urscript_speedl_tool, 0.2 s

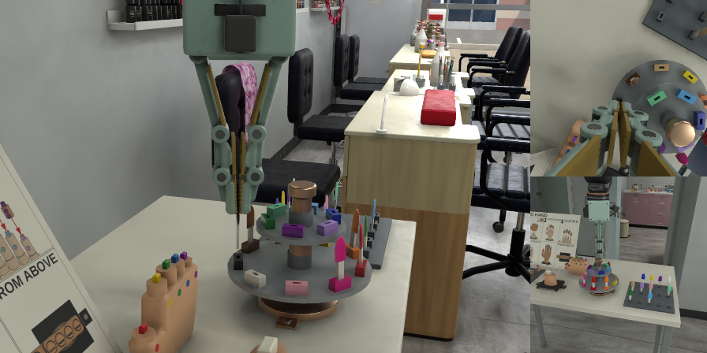R -29 223 699, 0 100 0, 100 0 8, 2. Camera 1215, 0 28 96, 100 -2 0

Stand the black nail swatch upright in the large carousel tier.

speedl(in_tool([-0.004, 0.004, 0.038, 0.00, 0.00, 0.00]), a=5)
rq_move(255)
